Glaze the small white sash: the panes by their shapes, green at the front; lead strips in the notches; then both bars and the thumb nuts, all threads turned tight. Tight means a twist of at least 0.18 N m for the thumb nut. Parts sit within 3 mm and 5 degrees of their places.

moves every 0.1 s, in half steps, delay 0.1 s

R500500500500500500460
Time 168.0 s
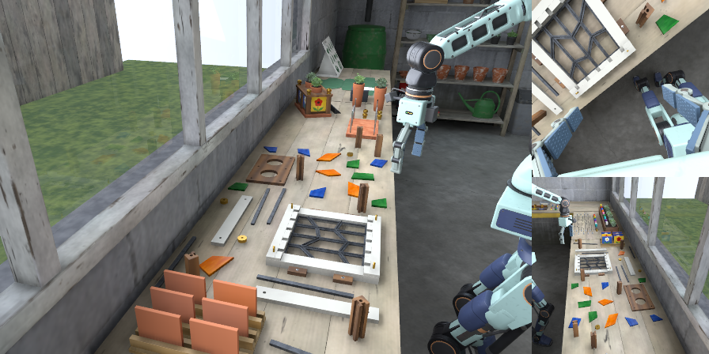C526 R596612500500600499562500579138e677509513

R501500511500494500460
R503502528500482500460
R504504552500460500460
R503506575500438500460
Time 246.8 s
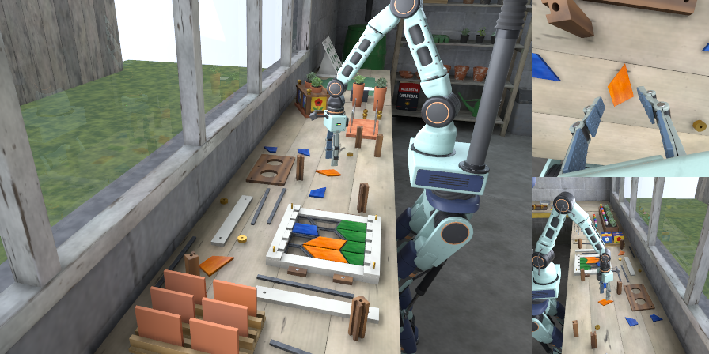C526 R567662623500600500484501599065e611517605

R500512500
hold
hold
R498500499
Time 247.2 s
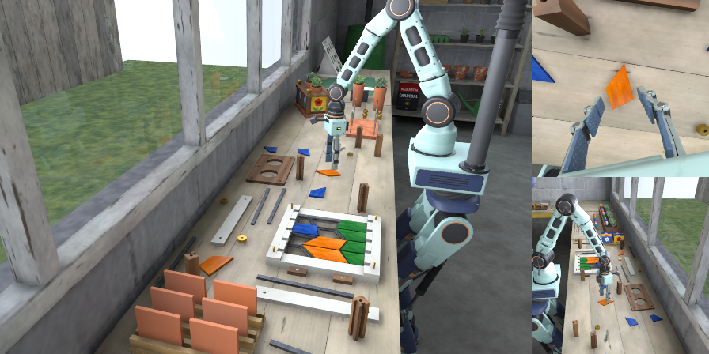C526 R567663623500600500484500599065e610518605

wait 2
R500506500
R500512500
R500522497500498500500
R500528497
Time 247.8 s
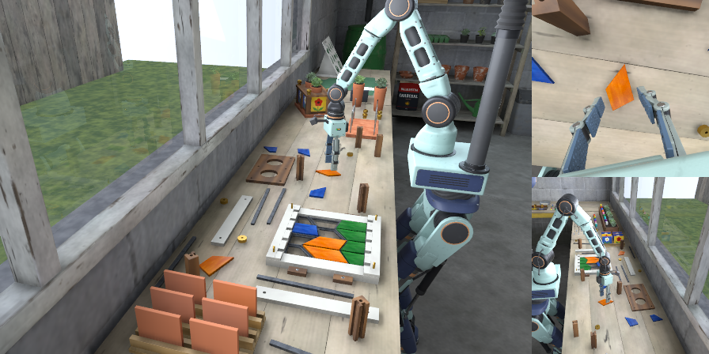C526 R567665623500600500484500599065e608519606

R500526497
R500520500
R500514500
R500508500
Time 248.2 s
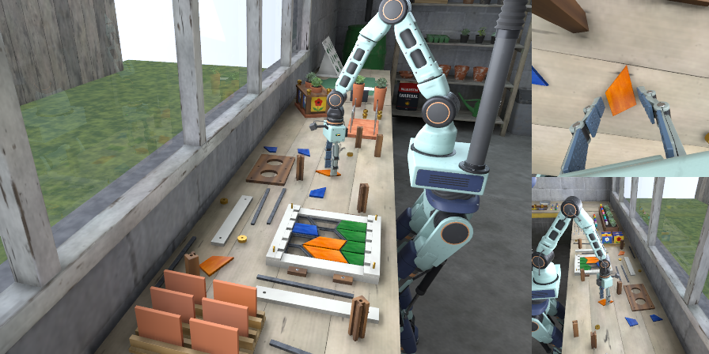C526 R567670622500600500483500599065e604522607

R500504500
hold
hold
hold
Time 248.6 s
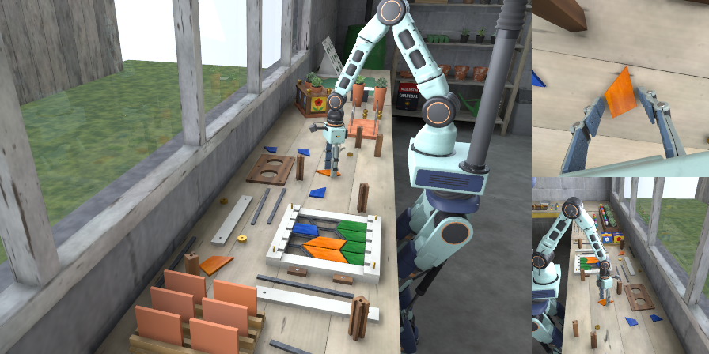C526 R567671622500600500483500599065e604522608

R500500500500500500481
hold
hold
hold
hold
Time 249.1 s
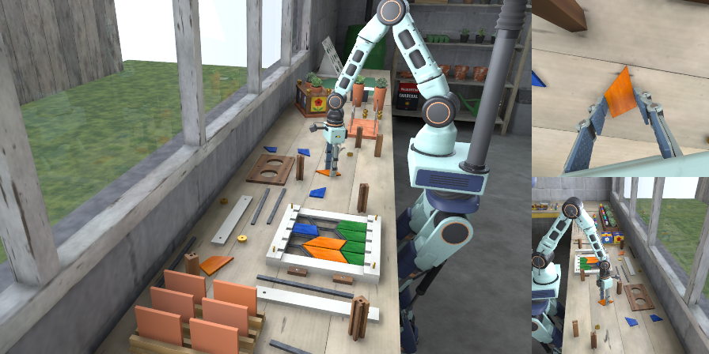C526 R567671622500600500483500599051e604522608

hold
R500496500500500500495
R500490500
R499464494500498500500
R497426482500492500500
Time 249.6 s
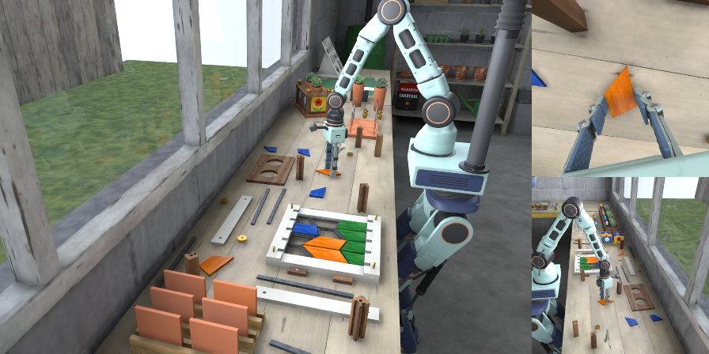C526 R567669622500600500483500599051e606520606

R492406460500482500500
R487412430500468500500
R482428408500452497500
R480438395500438497500
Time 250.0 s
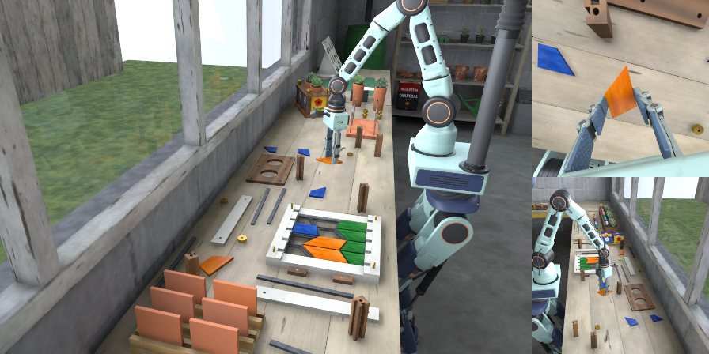C526 R564651611499600500466499594051e620512595

R479452390500428500500
R479468387500420500500
R480482385498412499500
R479494387498410499500
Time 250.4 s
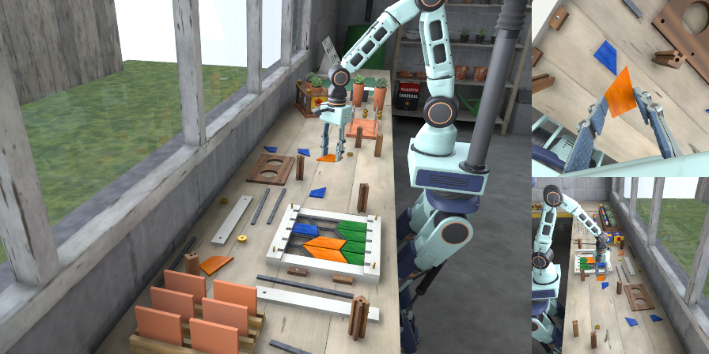C526 R560642587500600501421499561051e623510589

R480500388497408500500
R482500390498408499500
R482500390498410499500
R483500388497408500500
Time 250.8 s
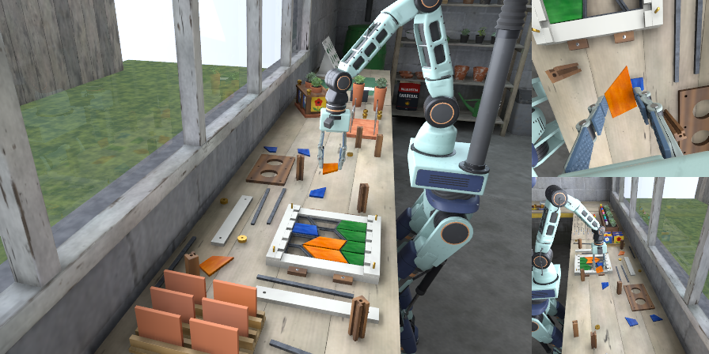C526 R556641563500600501400500496051e615513586

R483500388499408502500
R484498384499410502500
R484500381500414500500
R485502379500420500500
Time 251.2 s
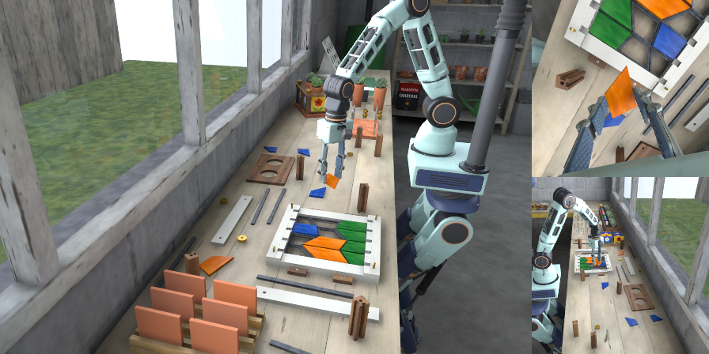C526 R553641538500600501425501434051e603518582

R487514383497430500500
R488536392497440500500
R490558411497456500500
R493574440499474502500
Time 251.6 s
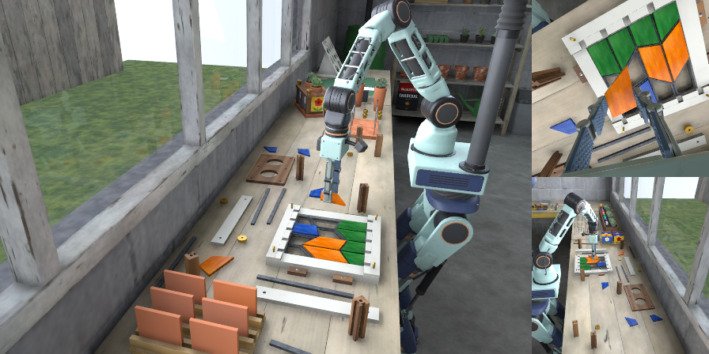C526 R550647514501600501467501406051e589529573

R495570468499488502500
R499552489
R500530500
hold
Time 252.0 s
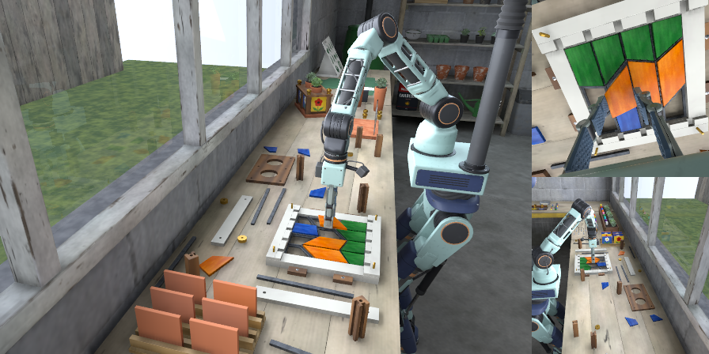C526 R549660507500600501475501403051e583536568

hold
hold
R500508500
R501516498
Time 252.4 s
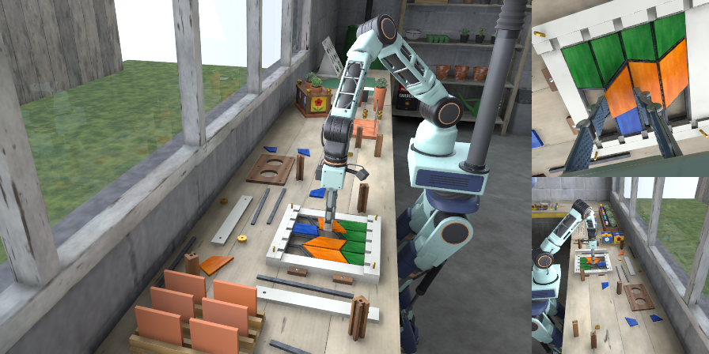C526 R549661507500600500475500403051e582536568

R501522498
R503524500
R502520501
R500512500
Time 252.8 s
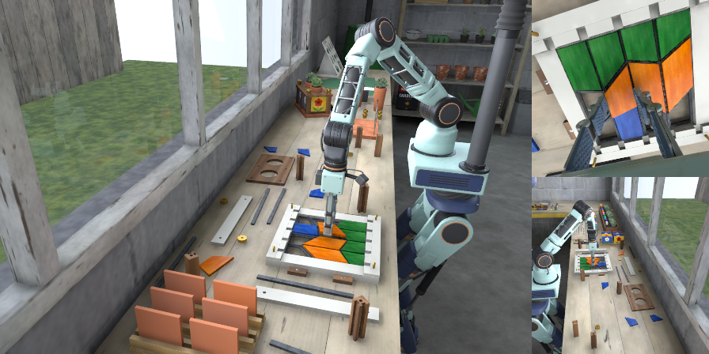C526 R550666507500600500475501403051e581539566

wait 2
R500500500
hold
R500500500500500500514
hold
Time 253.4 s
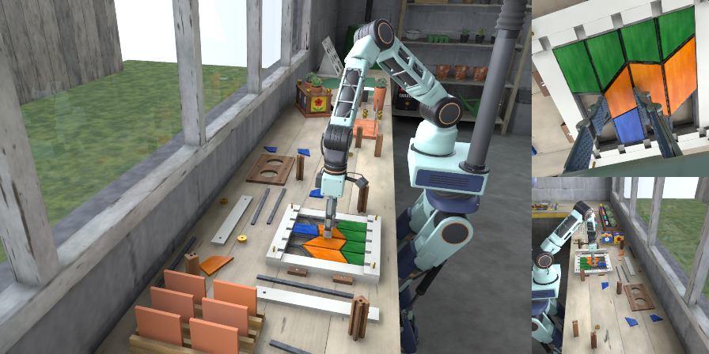C526 R550667507500600500475500403051e581539566

hold
hold
hold
R500492500
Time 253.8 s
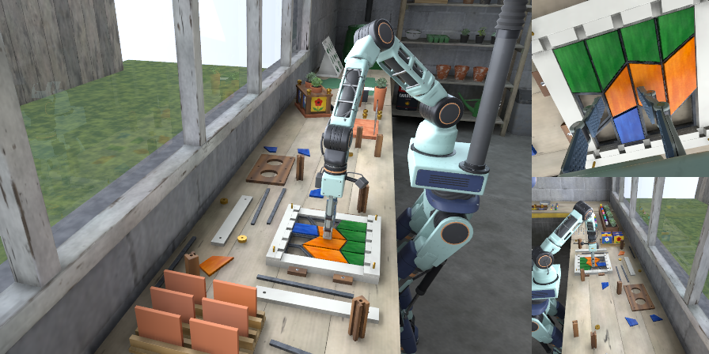C526 R550667507500600500475500403065e581539566

R500476503
R499440517500502500500
R500408538500504500500
R500406570500508500500
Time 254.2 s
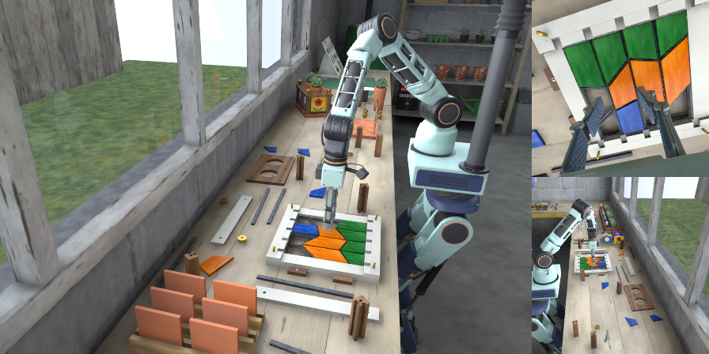C526 R549655511500600500473500404065e586532572

R500424595500514500500
R497452614501520498500
R497474624501522498500
R496490628501524498500
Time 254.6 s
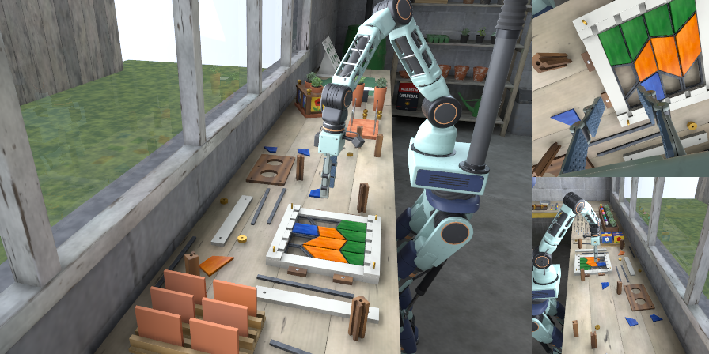C526 R549643534499600500461499408065e599521586

R496496628501528498500
R496498631501530498500
R497498630501532498500
R498498628501534498500
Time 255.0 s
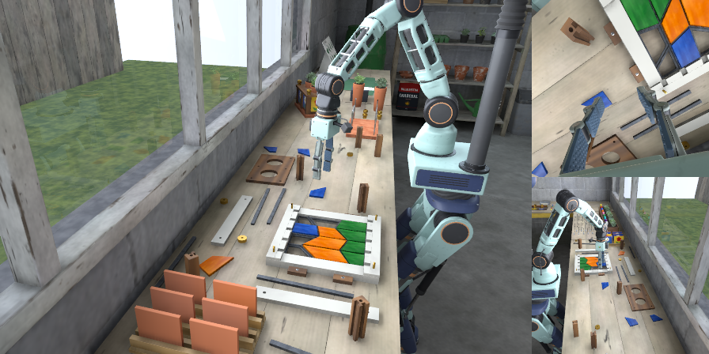C526 R548642562500600499441499419065e609516595

R497496630501534498500
R496496631503534500500
R496496628502534501500
R496498628502536501500
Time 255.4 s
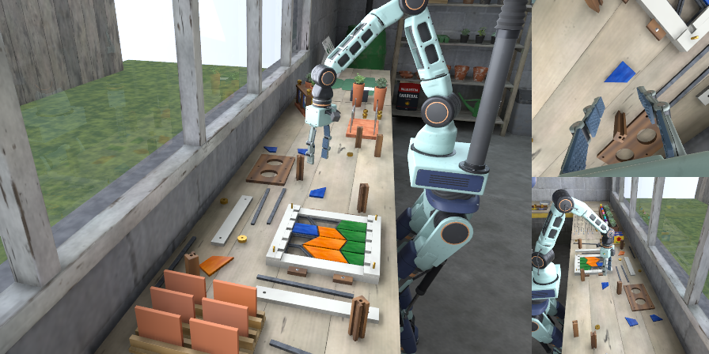C526 R547641590500600500422500437065e615515602

R496498628501536498500
R496498628501536498500
R495500626502534501500
R496502628502532501500
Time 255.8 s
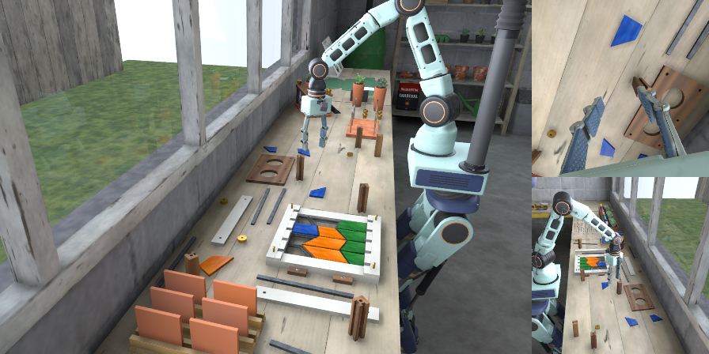C526 R546641618500600499408500460065e616517610

R496504628500532500500e495522553
R496504628500532500500e494526555
R497506627503530500500e491528552
R496506628503526500500e489532551
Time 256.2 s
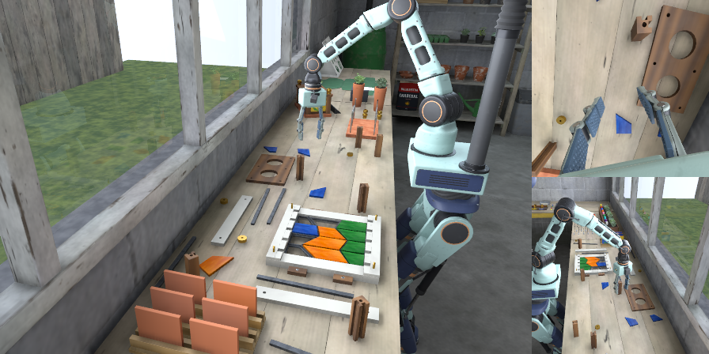C526 R546642646500600499402500483065e614522622

R496512628502524501500
R496530621502522501500
R497552608502518501500
R497572583502512501500
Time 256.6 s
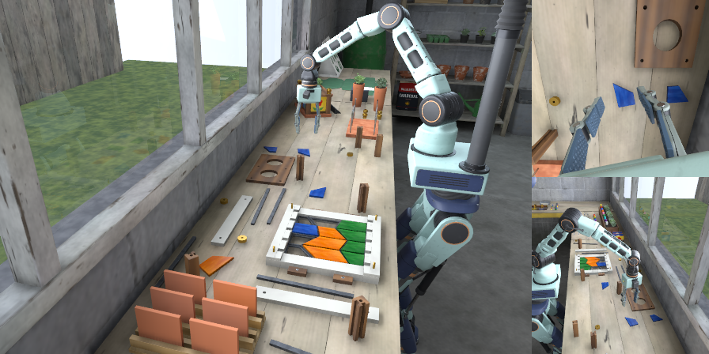C526 R545648672500600499400500499065e610533634

R497582554502506501500
R497568526
R496548507
R498522499503500500500
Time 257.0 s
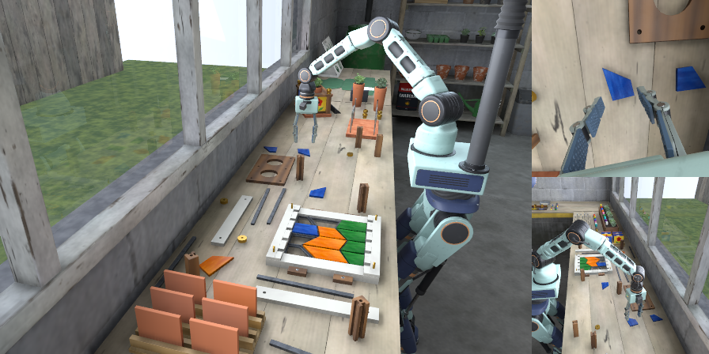C526 R544663680500600499400500501065e606542641

hold
hold
hold
R500500500
hold
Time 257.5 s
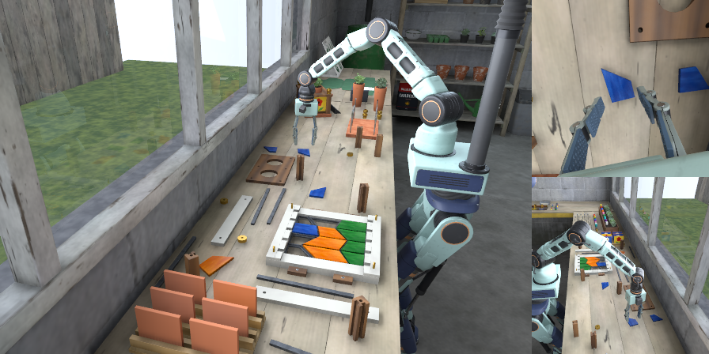C526 R545664680500600500400500502065e606543641

R500504500
R498510499
R498516499
R497524500
R497528500
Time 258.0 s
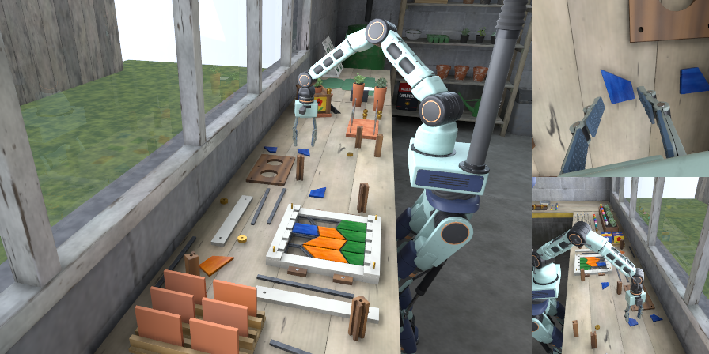C526 R544666679500600500400500502065e605544642

R498526499
R500518497
R500512500
hold
